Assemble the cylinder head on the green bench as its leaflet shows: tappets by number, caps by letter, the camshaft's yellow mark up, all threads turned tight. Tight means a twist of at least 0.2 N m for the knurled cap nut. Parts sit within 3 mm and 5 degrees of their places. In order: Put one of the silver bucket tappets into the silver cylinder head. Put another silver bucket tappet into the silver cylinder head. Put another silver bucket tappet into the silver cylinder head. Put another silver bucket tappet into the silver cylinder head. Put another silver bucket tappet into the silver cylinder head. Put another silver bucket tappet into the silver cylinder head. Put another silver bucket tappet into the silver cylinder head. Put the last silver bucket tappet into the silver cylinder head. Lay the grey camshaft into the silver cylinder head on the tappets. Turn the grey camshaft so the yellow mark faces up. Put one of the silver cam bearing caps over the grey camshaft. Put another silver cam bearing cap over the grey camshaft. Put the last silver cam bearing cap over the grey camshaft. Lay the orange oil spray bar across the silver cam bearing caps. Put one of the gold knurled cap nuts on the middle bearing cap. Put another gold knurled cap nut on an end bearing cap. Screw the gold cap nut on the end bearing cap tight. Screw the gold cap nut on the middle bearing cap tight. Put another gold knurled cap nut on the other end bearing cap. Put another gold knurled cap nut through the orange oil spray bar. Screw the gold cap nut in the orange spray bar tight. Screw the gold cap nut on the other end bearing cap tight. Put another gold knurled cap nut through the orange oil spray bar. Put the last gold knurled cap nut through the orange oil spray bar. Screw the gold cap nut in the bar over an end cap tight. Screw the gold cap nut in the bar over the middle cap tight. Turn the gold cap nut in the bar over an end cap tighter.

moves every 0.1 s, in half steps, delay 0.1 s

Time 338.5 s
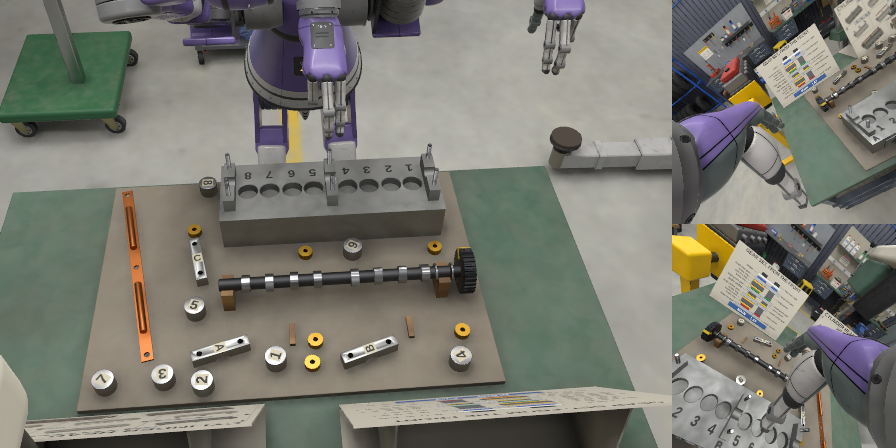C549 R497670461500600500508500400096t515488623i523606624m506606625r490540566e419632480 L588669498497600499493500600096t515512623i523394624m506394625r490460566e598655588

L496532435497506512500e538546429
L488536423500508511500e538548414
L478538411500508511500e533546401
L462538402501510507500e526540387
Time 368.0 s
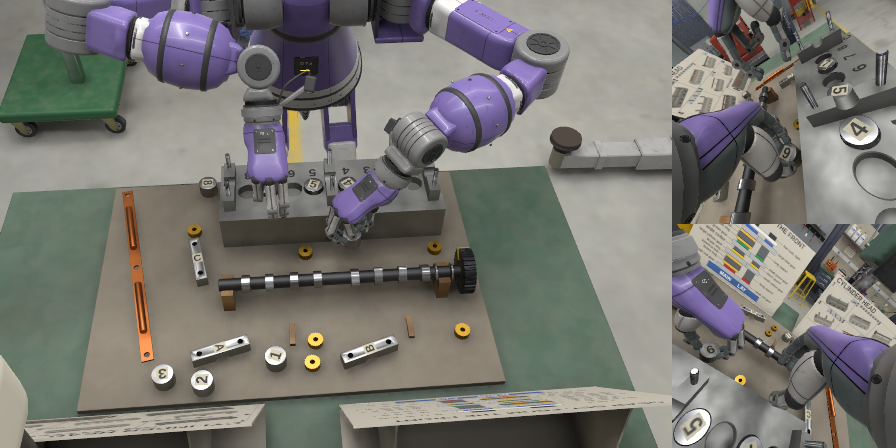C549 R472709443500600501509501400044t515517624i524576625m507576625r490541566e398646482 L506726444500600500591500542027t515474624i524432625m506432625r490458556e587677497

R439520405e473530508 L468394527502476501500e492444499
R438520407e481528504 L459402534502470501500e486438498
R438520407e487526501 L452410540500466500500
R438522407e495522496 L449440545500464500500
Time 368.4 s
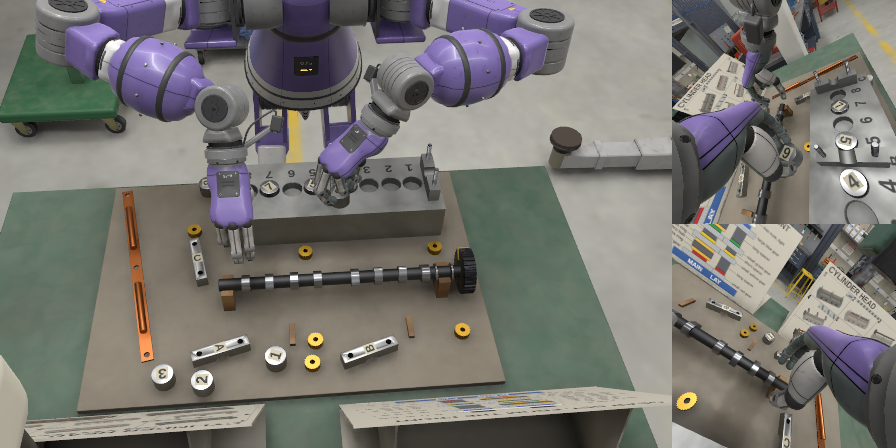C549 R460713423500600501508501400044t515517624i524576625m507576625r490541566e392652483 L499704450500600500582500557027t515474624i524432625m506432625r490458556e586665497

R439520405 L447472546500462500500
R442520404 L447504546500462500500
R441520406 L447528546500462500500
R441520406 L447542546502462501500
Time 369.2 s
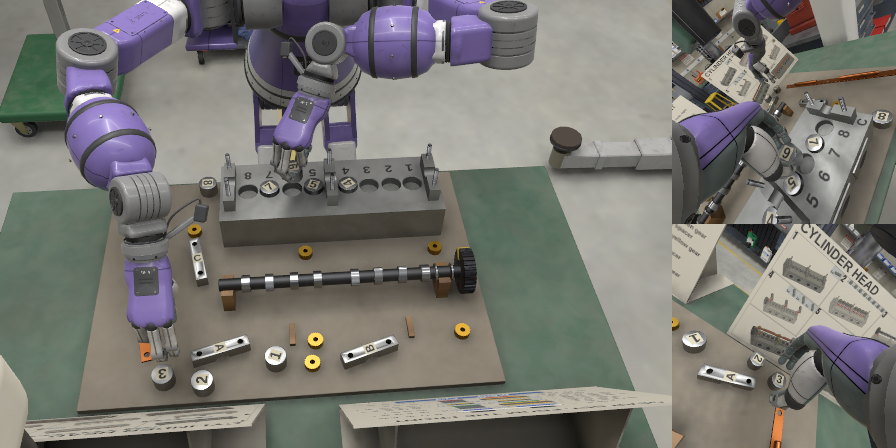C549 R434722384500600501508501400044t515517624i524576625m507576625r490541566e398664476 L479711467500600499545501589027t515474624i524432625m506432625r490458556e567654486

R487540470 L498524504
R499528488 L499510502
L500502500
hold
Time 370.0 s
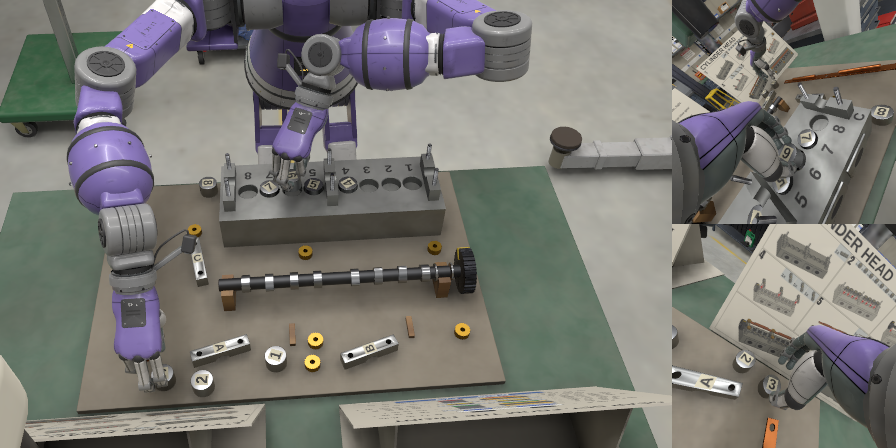C549 R431730378500600500508500400044t515517624i524576625m507576625r490541566e404670472 L479716467499600500543500590027t515474624i524432625m507432625r490457556e565658484

R500532500 L500520500e499508497
R500530500 L500524500e497512497
R500524500 L500522500e502512496
R500514500 L500514500499500502500e503508499
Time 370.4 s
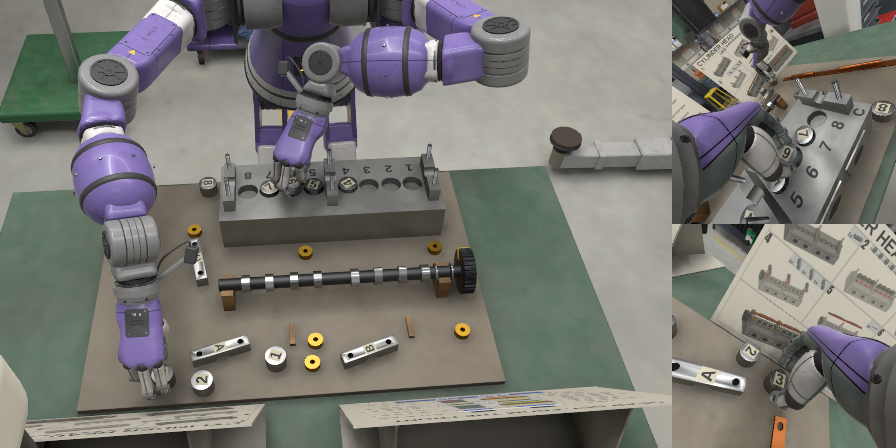C549 R431736378500600500508500400044t515517624i524576625m507576625r490541566e405674472 L479720467499600500543500590027t515474624i524432625m507432625r490457556e565660483

hold
R500498500
Rt500503500i500498500m500498500 Lt501484496i499508498m499508498
Rt500508500i500492500m500492500 L500500500t500494499i500503499m500503499
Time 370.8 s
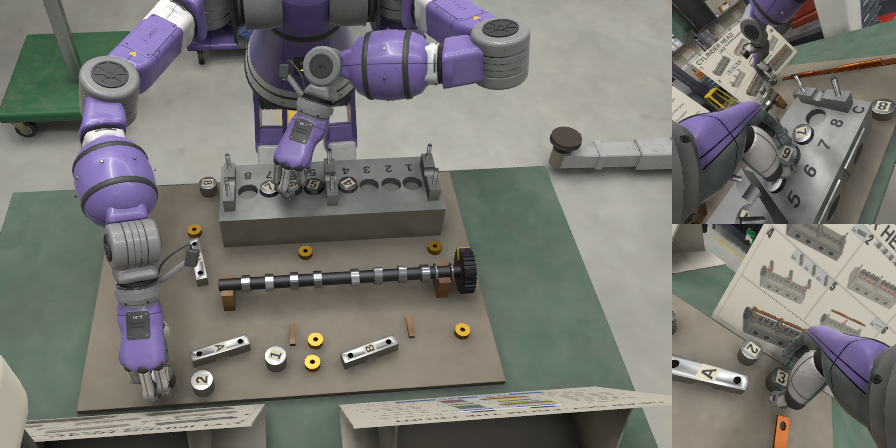C549 R431737378500600500508500400044t515517624i524576625m507576625r490541566e405675472 L479722467498600500543501590027t515474624i524432625m507432625r490457556e566661483

Rt500502500i500499500m500499500 Lt500501500i500499500m500499500
Rt500508499i499496499m500497499r500500499 Lt500501500
Rt500498500i500497500m500497500r500500501 Lt500501500i500498500m500498500
Lt500502500i500498500m500498500
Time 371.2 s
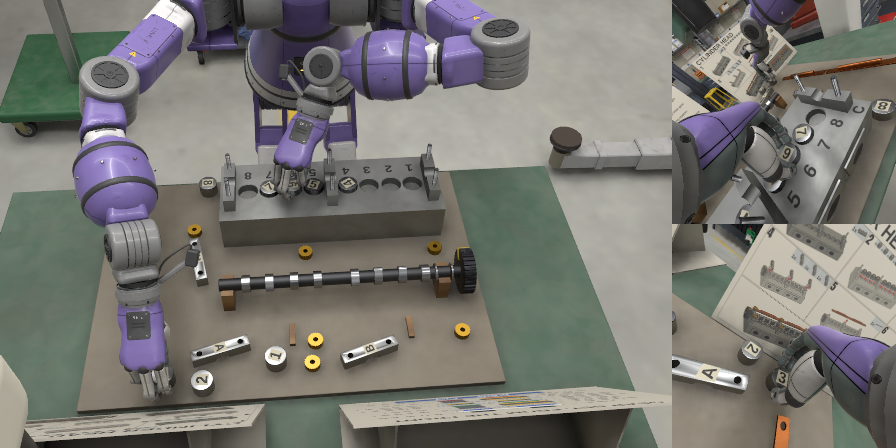C549 R431737378500600500508500400033t515523624i523571625m507572624r490541565e405675472 L479722467498600500543501590031t514477624i524431626m506431625r490457556e566661483

Ri500497501m500496501r500500501 Lt500504500i500496500m500496500
Ri500496500m500496500 Lt500503500i500496500
Rt500509499i499497499m500497499r500500499 Lr500502505
Rt501518496i499494498m499494497r500500497 Lt501501500i499499500r501503506
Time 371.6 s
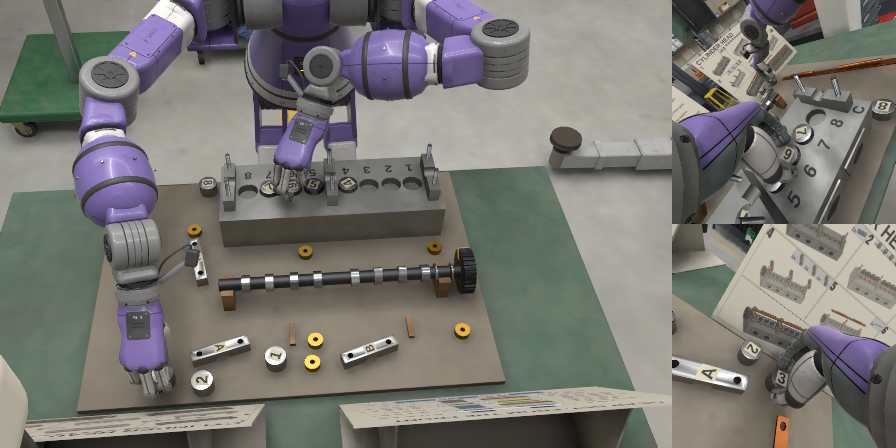C549 R431737378500600500508500400032t515520624i524567625m507567625r490540566e405675472 L479721467498600500544501590038t514480624i525427625m506427625r490457556e566661483

Rt502523494i499492497m499492496 L500498500t501502500i499498500m500498500r500502508
Rt502520495i499491498r500500497 L501480498t501503500m500497500
R500496500t502520495i499489497m500489496r500500497 L506460496i500498500r500500504
R500480500r500500497 L529444489500496500500
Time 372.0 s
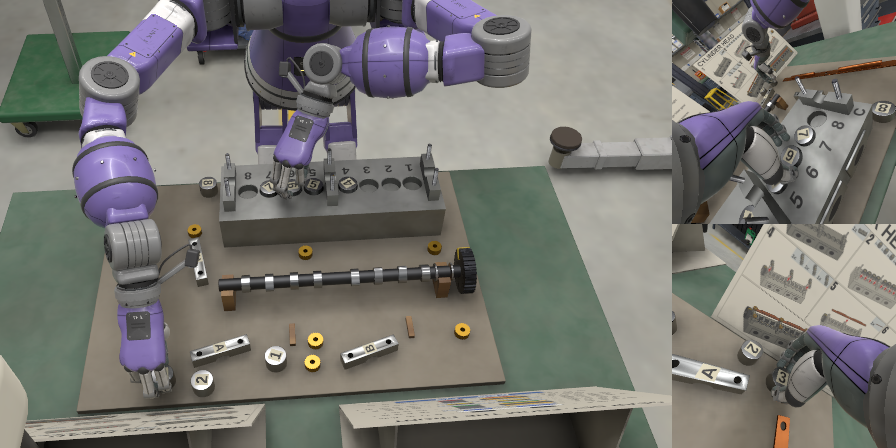C549 R431737378500600500508500400027t515525624i524567625m506567624r490541563e405675472 L479719467498600500544501590042t515482624i524425625m506424625r490460564e566660483

R507460505r500500497 L555438480501494498500
R527448527m500490497r500500497 L577446470501492498500
R550448555e467446520 L590458465500490500500e576490560
R564454572r500501497e468444523 L596470462500488500500e575496564
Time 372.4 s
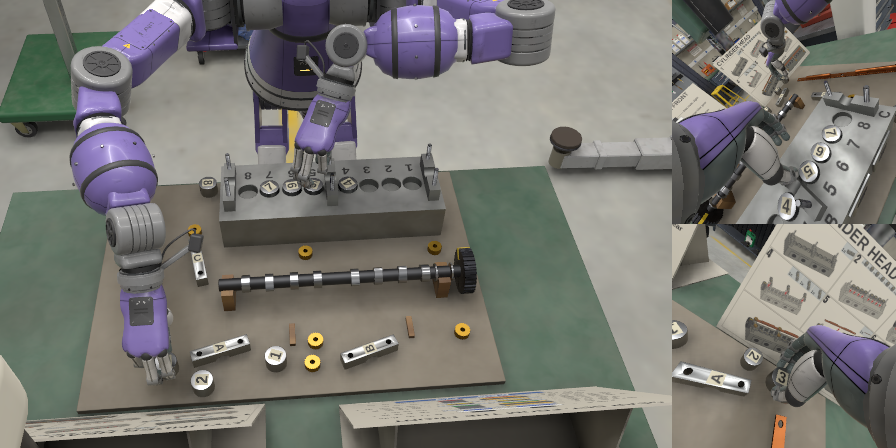C549 R434729381500600500508500400027t515524624i524567625m506567625r490541559e403671473 L491708462499600500539500592044t515483624i524424625m506424625r490460566e575655490

R572460580e477450518 L598476461500488500500
R575466582 L598478461501490498500
R577464582t501520494r500501499 L598476461501490498500
R577466582 L598478461501488498500
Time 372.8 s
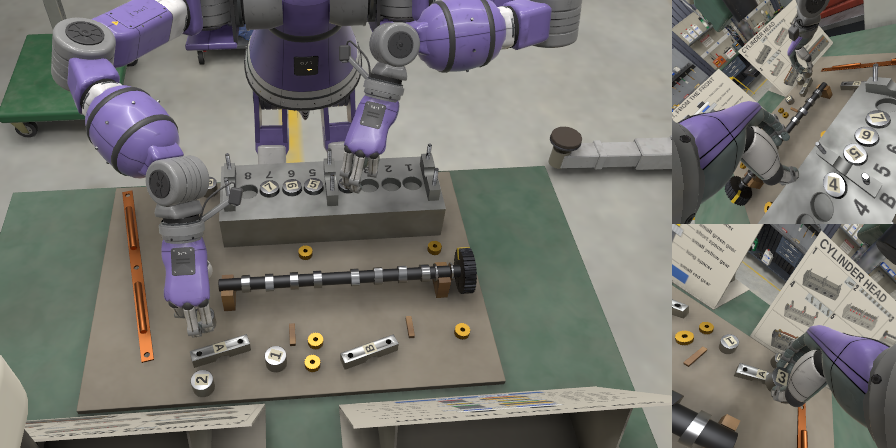C549 R449721398500600499508499400027t515524624i524567625m506567625r490542557e397660478 L511702455499600500532500595044t515483624i524424625m506424625r490460566e590656503

R577466582 L598478461498488499500
R577466582e517464501 L598478461498488499500
R575466582e524460500 L598480462501490498500e526508540
R575464582 L596480462501490498500e518500534
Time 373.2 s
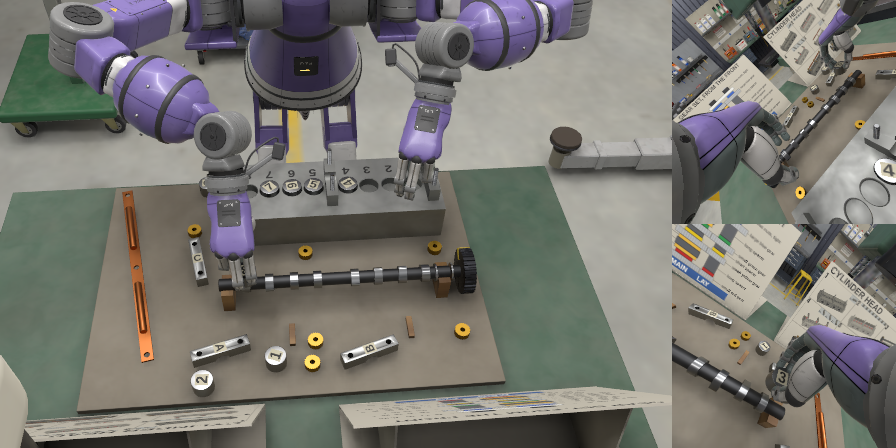C549 R464714415500600499508499400027t515525624i524567625m506567625r490542556e398654479 L532698447499600500524500597044t515483624i524424625m506424625r490460566e598659514

R579462583 L594478461501488498500
R577466582 L575484470500490500500
R578466581 L553488480498494499500
R577466582e555460494 L529494489
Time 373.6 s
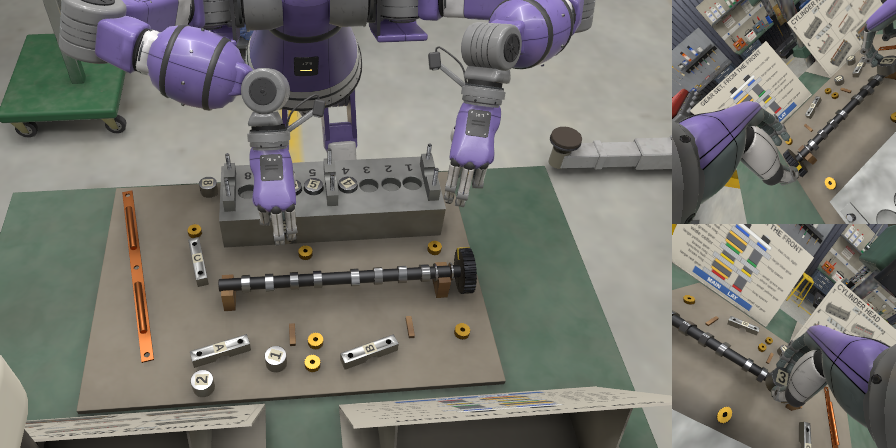C549 R480707432500600499508499400027t515525624i524567625m506567625r490542556e404647478 L549694440499600500518500598044t515483624i524424625m506424625r490460566e601660520

R575466582e563456497
R574466581e566460499
R574472579e570464500
R574488579e579472500
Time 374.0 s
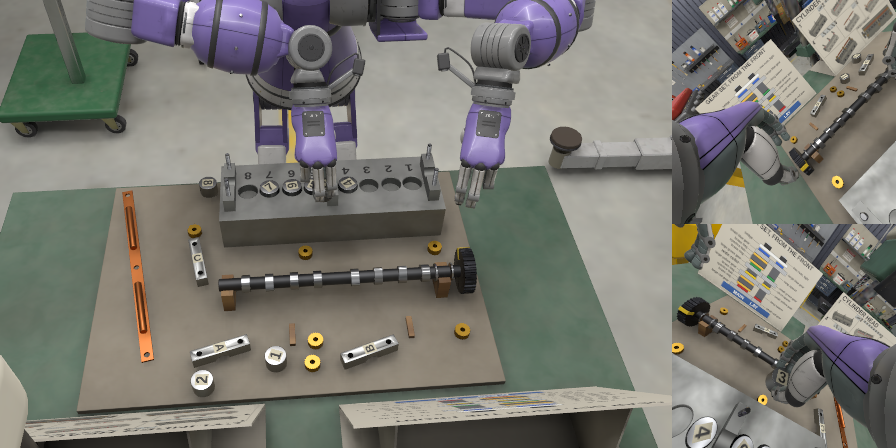C549 R495700449500600499508499400027t515525624i524567625m506567625r490542556e417638477 L551694439500600500517500599044t515483624i524424625m506424625r490460566e602660521

R574510579e585484496
R572538575e589500491
R566556569e591510492
R542568547
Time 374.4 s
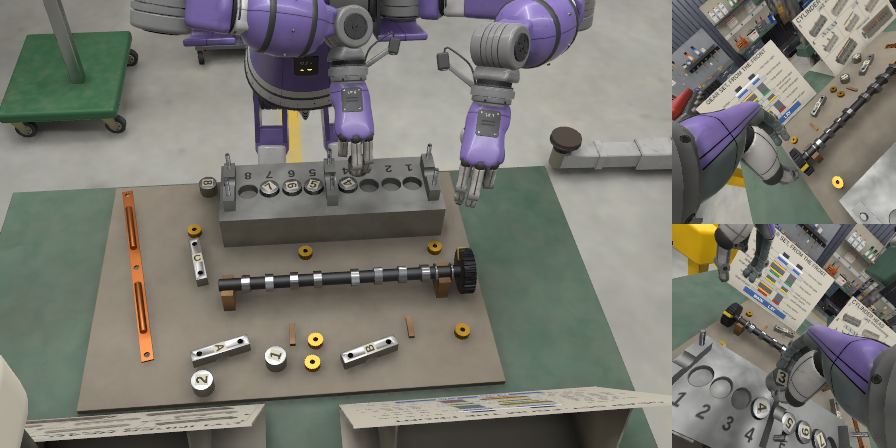C549 R510704465500600500508500400027t515525624i524567625m506567625r490542556e434635477 L551693439500600500517500599044t515483624i524424625m506424625r490460566e602660521

R523564528
R507546510
R502526501
hold
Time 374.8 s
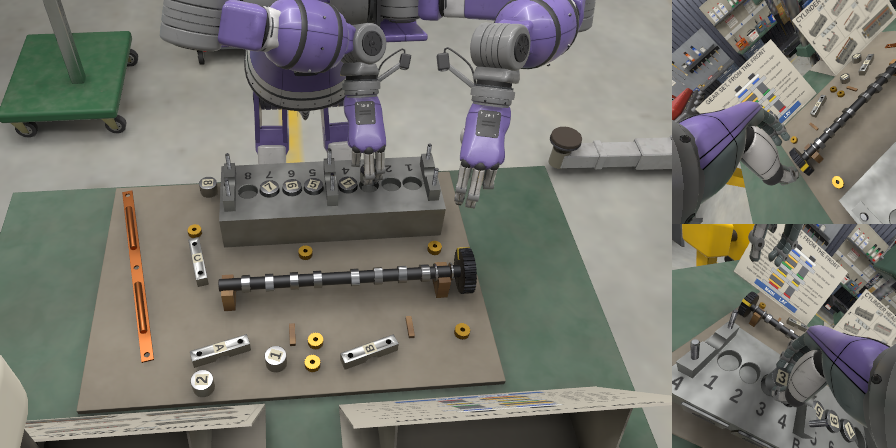C549 R515715470500600500508500400027t515525624i524567625m506567625r490542556e445640475 L551693439500600500517500599044t515483624i524424625m506424625r490460566e602660521

R500502500
hold
hold
R500502500
R500506500
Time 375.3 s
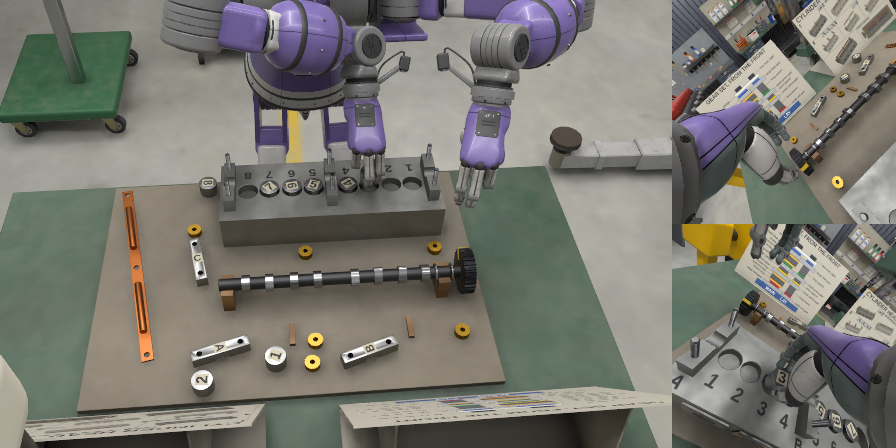C549 R515716470500600500508500400027t515525624i524567625m506567625r490542556e445640475 L551693439500600500517500599044t515483624i524424625m506424625r490460566e602660521

R500514500
R499520502
R501524503
R502522501t502515496i498492498m500492497r500501500
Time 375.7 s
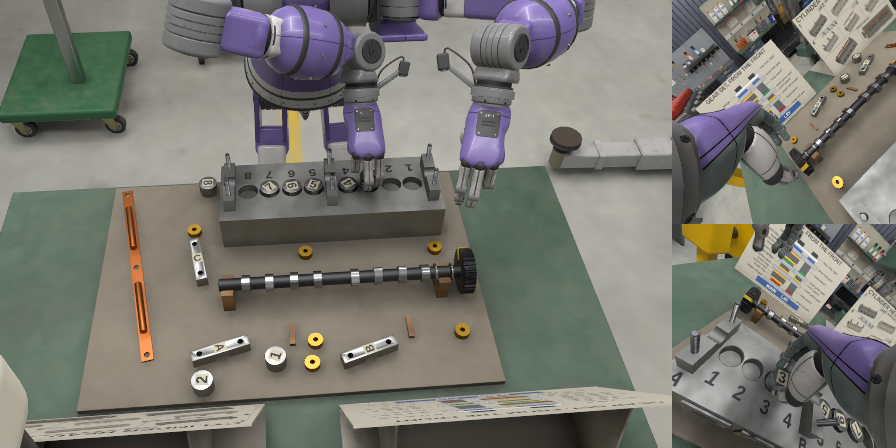C549 R515719470500600500508500400027t515525624i524567625m506567625r490542556e446642474 L551694439500600500517500599044t515483624i524424625m506424625r490460566e602660521

R500516500t500505499i499497499m500497499r500501500
Rt500499500i500501500m500501500r500499500
Rt500499500r500499500
Rt500499500i500502500m500502500
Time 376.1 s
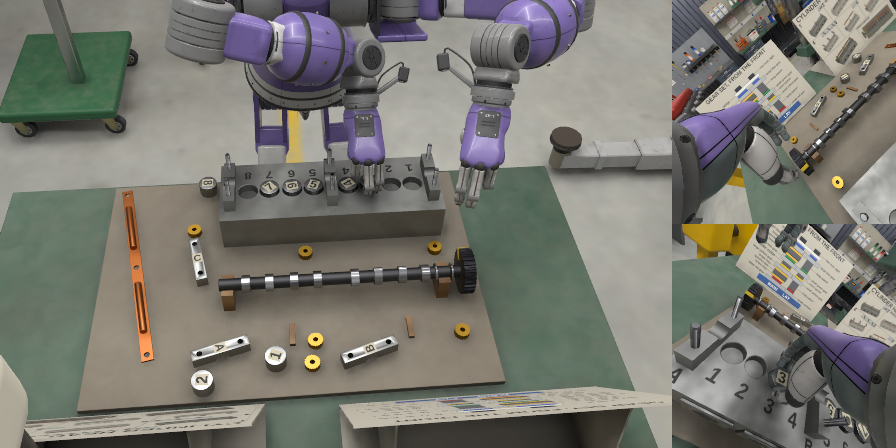C549 R515722470500600500508500400030t515523624i524568625m507568625r490542556e447644473 L551693439500600500517500599044t515483624i524424625m506424625r490460566e602660521

Rt500498500i500502500m500502500
Rt500497500i500503500m500503500
Rt500498500i500503500m500503500
Rm500503500r500499505
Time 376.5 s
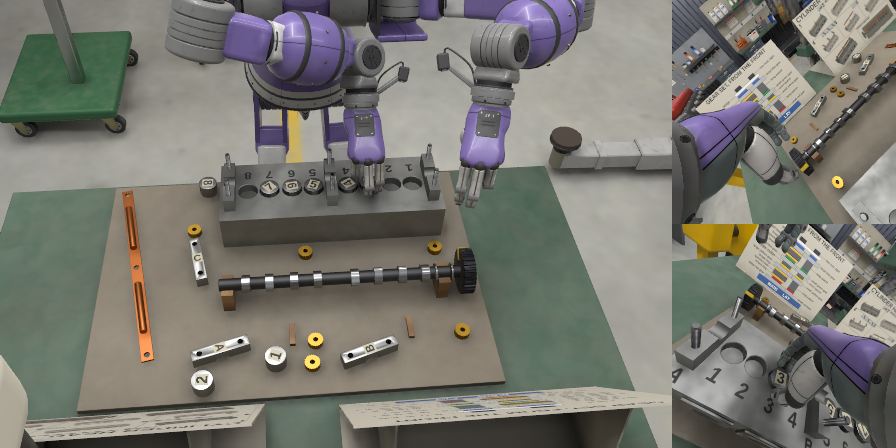C549 R515722470500600500508500400035t515521624i524571625m507571625r490542556e447644473 L551693439500600500517500599044t515483624i524424625m506424625r490460566e602660521

Ri500502500
R500496500t500497500i500504500m500503500r500499505
R500480500m500503500r500499505e497482507
R495458498r500499505
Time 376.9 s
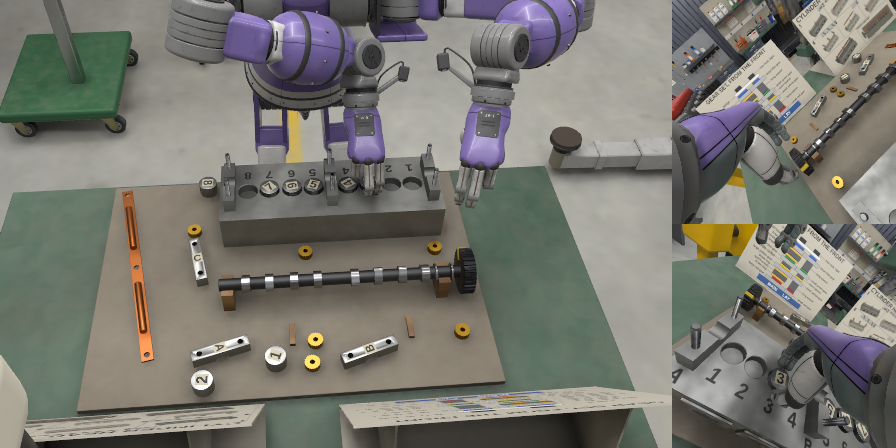C549 R515721470500600500508500400040t515519624i524575625m507575625r490541561e446644473 L551693439500600500517500599044t515483624i524424625m506424625r490460566e602660521

R475438487500498500500
R451428476500496500500 L497502501
R430430467500494500500 L480502506500502500500
R419442462502492501500e390480521 L456502515500504500500
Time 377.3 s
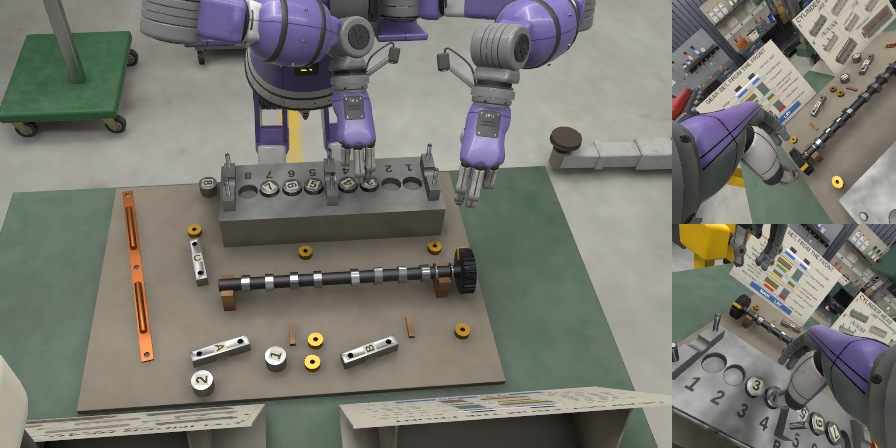C549 R508708467500600500510500401043t515518624i524576625m507576625r490540566e437637475 L551694439500600500517500599044t515483624i524424625m506424625r490460566e602660521

R408460455502492501500e382494524 L429506527500508500500
R405478453500492500500e384510525 L409508536500510500500
R403486453500492500500 L397508540500512500500
R401488452500490500500 L395508539500512500500
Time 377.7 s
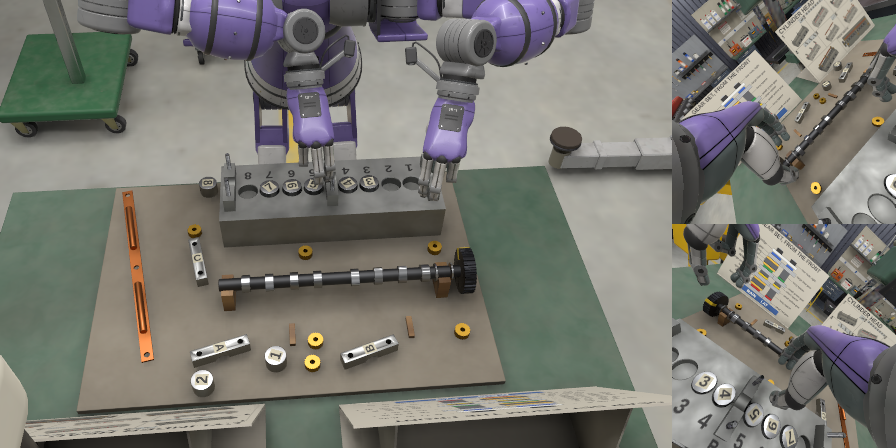C549 R489701457501600500516500401043t515518624i524576625m507576625r490540566e414636480 L535695445500600499523501597044t515483624i524424625m506424625r490460566e600659517

R401490452499492502500 L394512541502512501500
R403488453499492502500e407530546 L397510540502512501500e457478450
R403486453500492500500e416530552 L399508540502512501500e449472447
R401486452500492500500e425534552 L396508542500512500500e442472444
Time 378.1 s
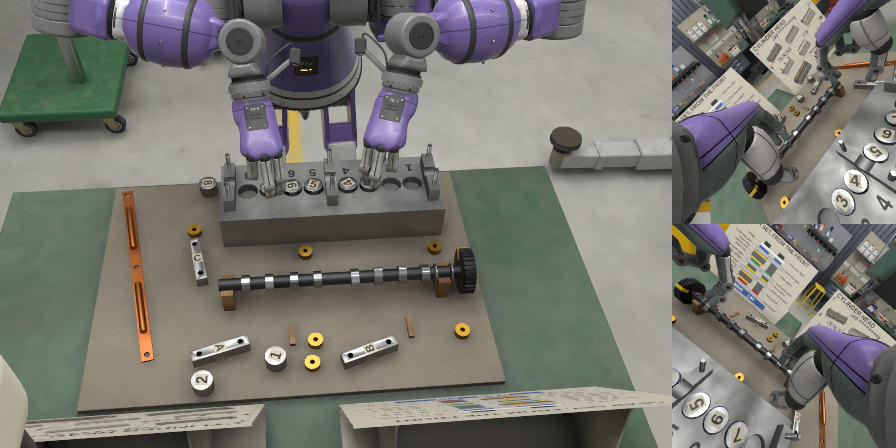C549 R469698447500600500522500403043t515518624i524576625m507576625r490540566e392643488 L513697453500600500531500595044t515483624i524424625m506424625r490460566e593655507

R400488454500492500500e434536550 L394508541500512500500e434476442
R401488452500490500500e444534547 L394510541500512500500e425476443
R405488453500490500500 L397510540502510501500e420480445
R408488455499492502500 L399508540499512502500e415484449
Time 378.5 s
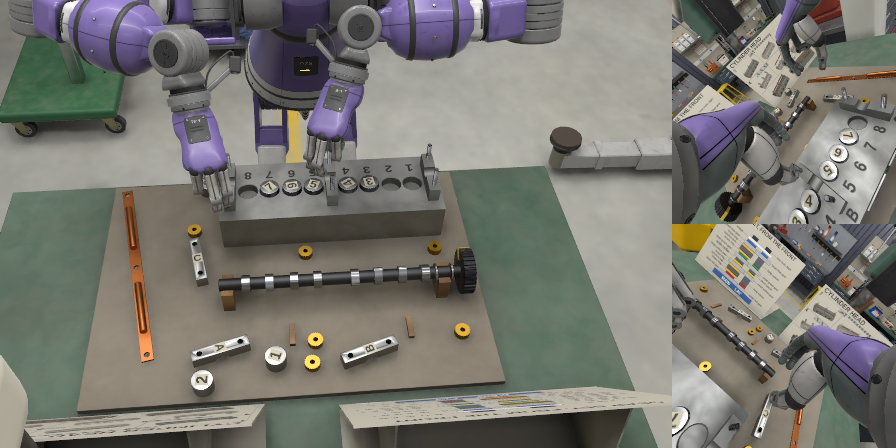C549 R449695437501600500529500404043t515518624i524576625m507576625r490540566e377650498 L492699462500600500539500592044t515483624i524424625m506424625r490460566e579649495

R422492463499494502500 L396510542499512502500e407482454
R444492473 L394510541500512500500
R472496485500498500500 L394510541502512501500
L397510540502512501500
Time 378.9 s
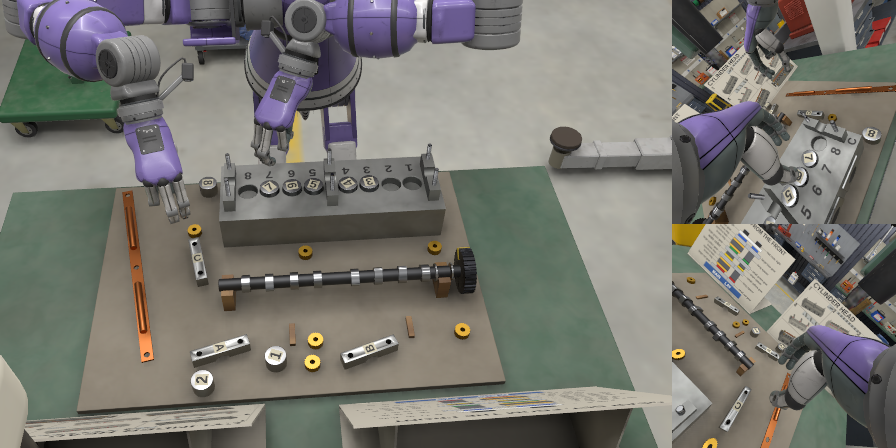C549 R434693430500600500532500405043t515518624i524576625m507576625r490540566e371654504 L470701470501600500546500589044t515483624i524424625m506424625r490460566e559645485

L399512540499512502500e397492481
L400520539499512502500
L415546534499510502500
L429572527500508500500e419552480
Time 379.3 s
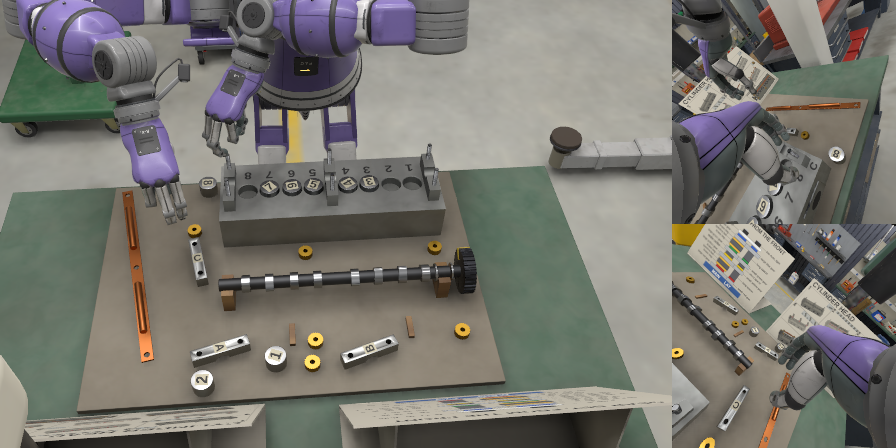C549 R434694430500600500533500405043t515518624i524576625m507576625r490540566e371655504 L449704478500600500554500584044t515483624i524424625m506424625r490460566e538644480

L441590524500508500500e432594472
L452592518499506502500e447620476
L468582512e468614484
L484558506e485582494
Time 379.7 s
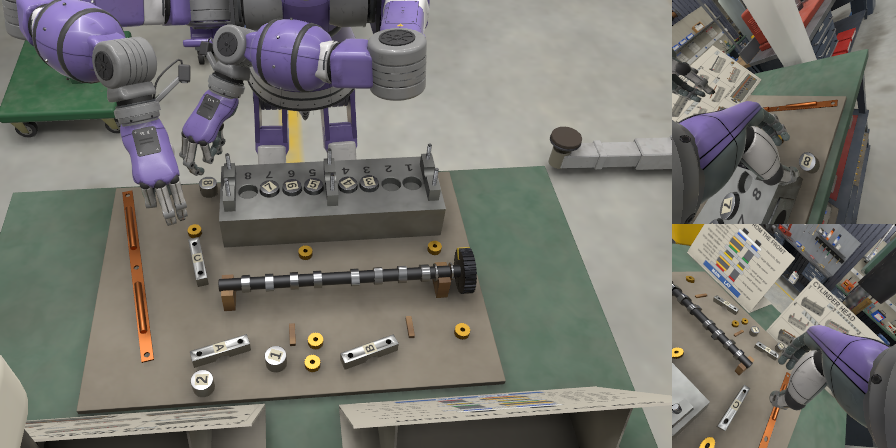C549 R434693430500600500533500405043t515518624i524576625m507576625r490540566e371655504 L437722482500600500558500582044t515483624i524424625m506424625r490460566e523661475

L497534503e497548497
hold
hold
hold
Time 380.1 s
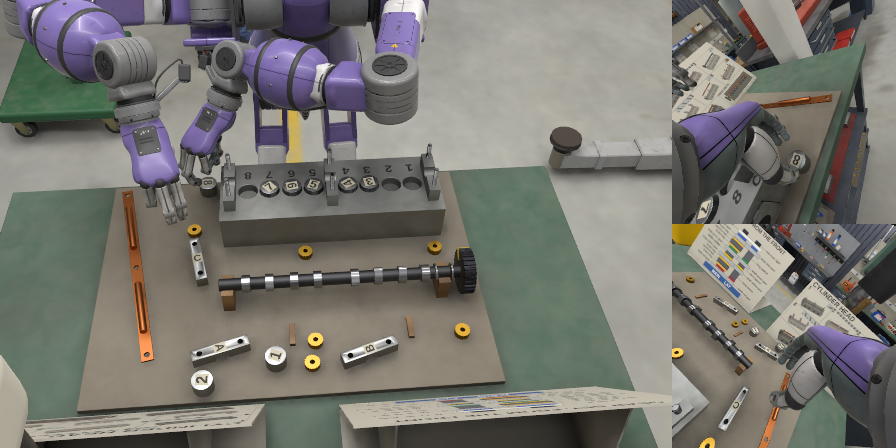C549 R434694430500600500533500405043t515518624i524576625m507576625r490540566e371655504 L436728483500600500558500582044t515483624i524424625m506424625r490460566e521673475

L501512498500502500500
L499524497e503530499
L499532497e502550501
L500532500e503558503
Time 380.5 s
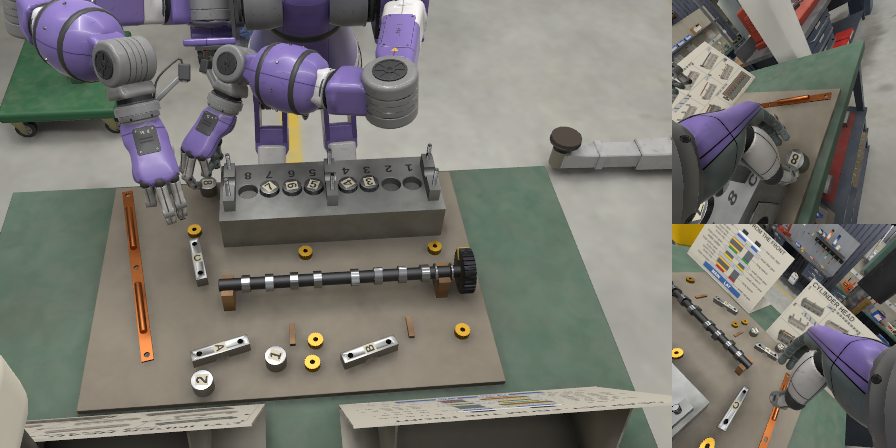C549 R434694430500600500533500405043t515518624i524576625m507576625r490540566e371655504 L436731483500600500558500581044t515483624i524424625m506424625r490460566e521675475

L500530500e503548503
L500526500e503538503
Le501522503
L500504500
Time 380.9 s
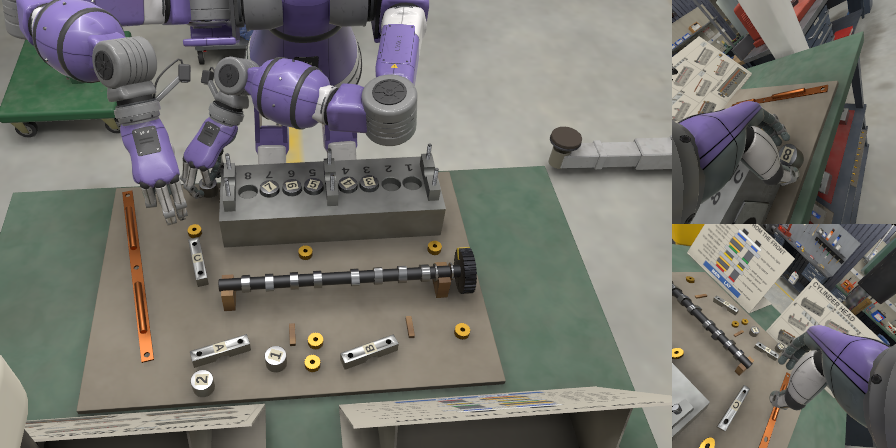C549 R434694430500600500533500405043t515518624i524576625m507576625r490540566e371655504 L436737483500600500558500581044t515483624i524424625m506424625r490460566e522685475

hold
Lt500497500i500503500m500503500
Lt500491500i500509500m500509500
Lt500497500i500501500m500501500
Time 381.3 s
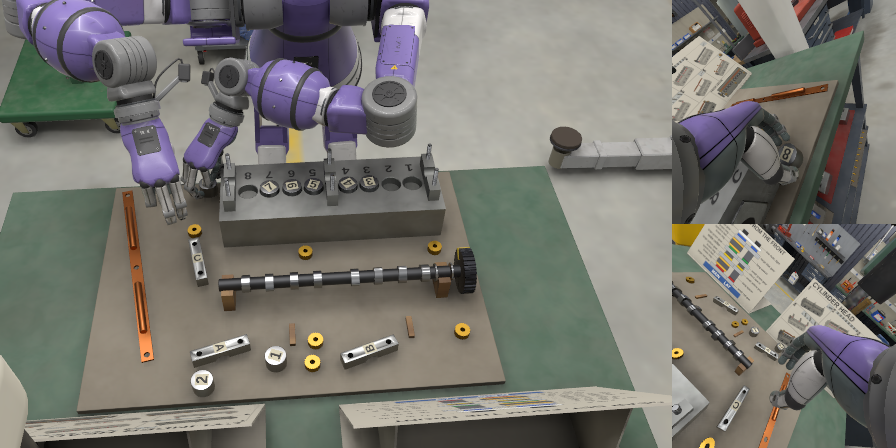C549 R434694430500600500533500405043t515518624i524576625m507576625r490540566e371655504 L436737483500600500558500581041t515481624i524425625m506425625r490460566e522686475

Lt500490498i499504499m500504498r500500499
Lt501482496i499508498m500508497r500500497
Lt502477494i499512498m499512497
Li499511497r500500497
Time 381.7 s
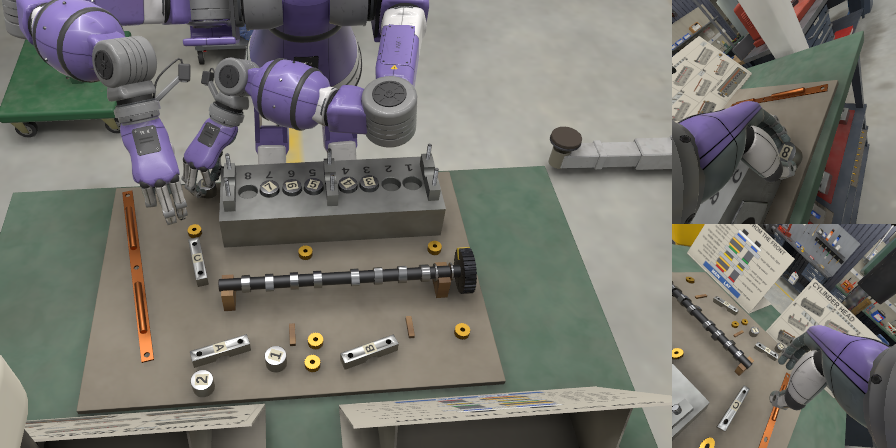C549 R434694430500600500533500405043t515518624i524576625m507576625r490540566e371655504 L436737483500600500558500581028t515473624i523430625m506430624r490460564e522686475

Li499511497m500510497r500500497
L500496500m500510497
L500482500t501480494r500500497e500504500
L501462498r500499497e500496500
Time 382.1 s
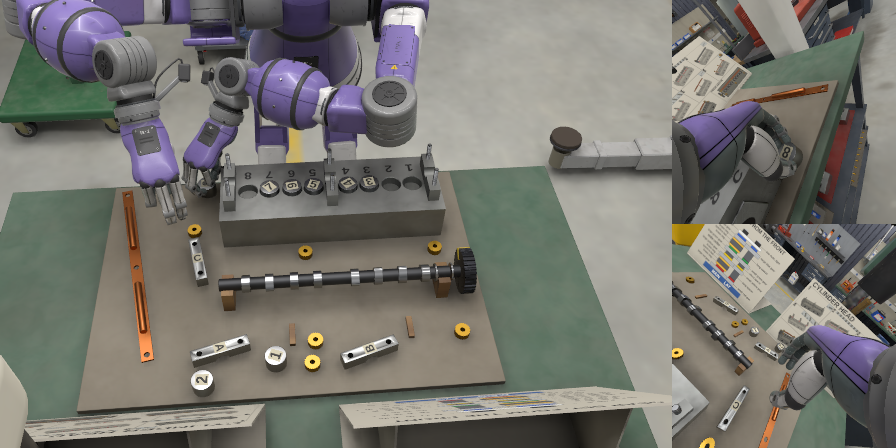C549 R434694430500600500533500405043t515518624i524576625m507576625r490540566e371655504 L436736483500600500558500581027t515473624i524431625m506431625r490460561e522686475

L503434497500498500500e499476497
L507410494500496500500e501436494
L512398492501490498500t502479494r500499498e504392495
L517396486501482498500e510366502
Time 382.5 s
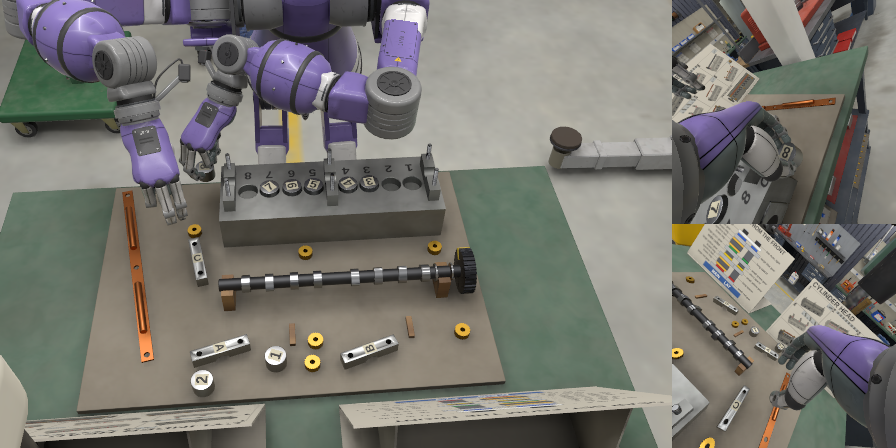C549 R434694430500600500533500405043t515518624i524576625m507576625r490540566e371655504 L437722482500600500557500582027t515473624i524431625m506431625r490459558e522681475

L527398479500476500500e518360514
L534406473500470500500r500499499e524372524
L537426471500466500500e523396528
L540454470500464500500e520438520
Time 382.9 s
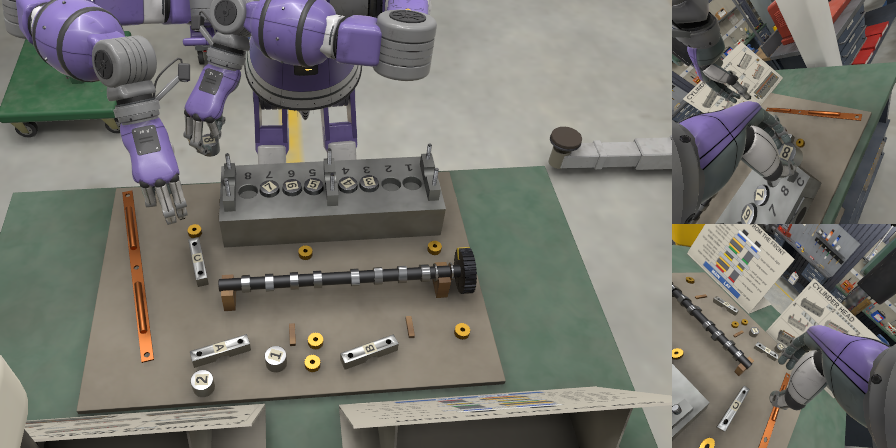C549 R434694430500600500533500405043t515518624i524576625m507576625r490540566e371654504 L443702477500600500540500591027t515473624i524431625m506431625r490457556e525653477

L541480468500464500500e517472510
L539494467500464500500
L538508469501464498500
L538518469501464498500
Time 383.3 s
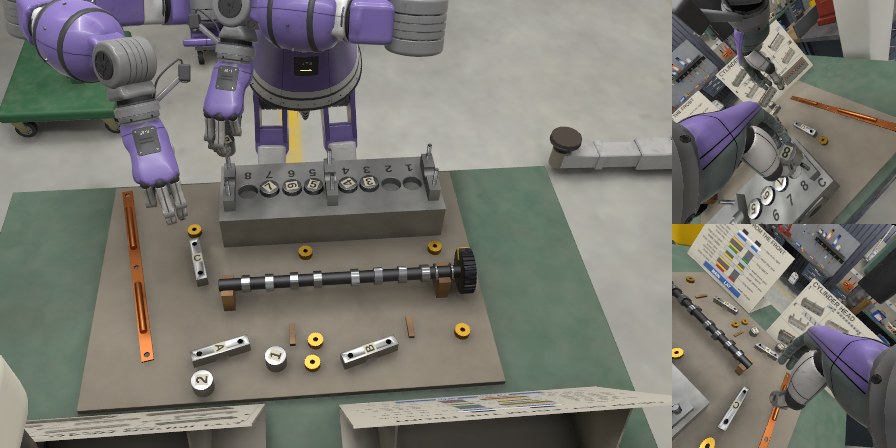C549 R434694430500600500533500405043t515518624i524576625m507576625r490540566e371655504 L451698471499600500516500599027t515473624i524431625m506431625r490457556e529645480

L536544472500468500500
L533566475500472500500
L519572487500484500500
L507560494e492526492
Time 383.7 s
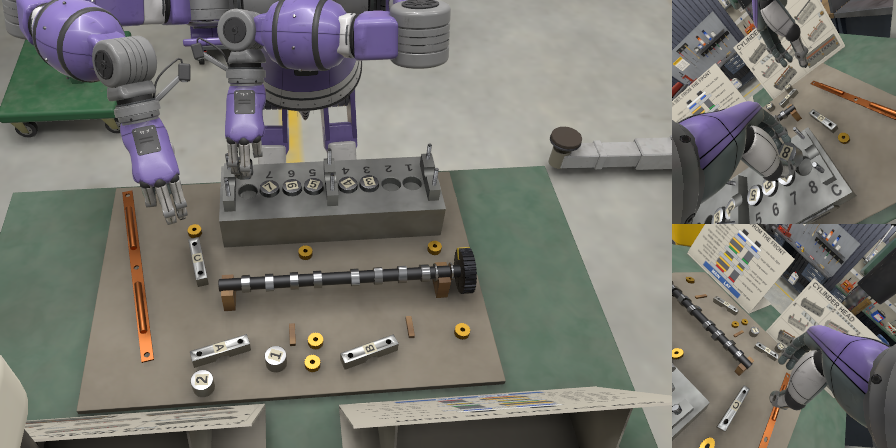C549 R434694430500600500533500405043t515518624i524576625m507576625r490540566e371655504 L458708465500600501494499600027t515473624i524431625m506431625r490457556e531649478

L499542502
L499522502
L500508500
hold
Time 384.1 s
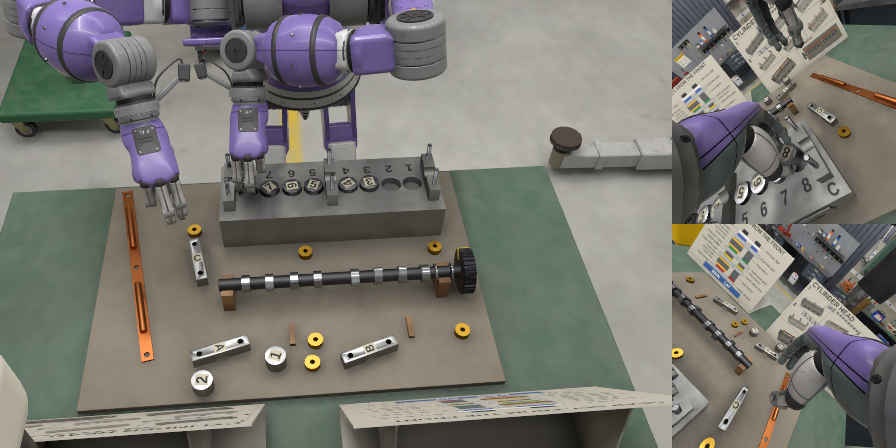C549 R434694430500600500533500405043t515518624i524576625m507576625r490540566e371655504 L458716465500600500493500600027t515473624i524431625m506431625r490457556e530653477

L500500500
hold
R501502498
R504510482500506500500 L499502502
R508520462500516500500 L500506504
R515534437500526500500 L501514503
